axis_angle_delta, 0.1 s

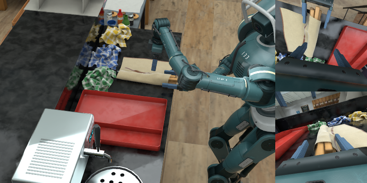R 466 -28 30, 100 1 1, 1 -100 1, 91. L 520 16 163, 10 1 -99, 0 100 1, 90. Base. Camera 372 1545 1359, 11 -73 -67, -99 -16 1

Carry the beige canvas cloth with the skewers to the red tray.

right position: 0.0 0.0 -0.7; rotation: -0.79 0.12 -0.60 0.1
left position: 0.0 0.0 0.0; rotation: 0.99 0.00 -0.10 0.1
base: 0.0 0.0 0.0
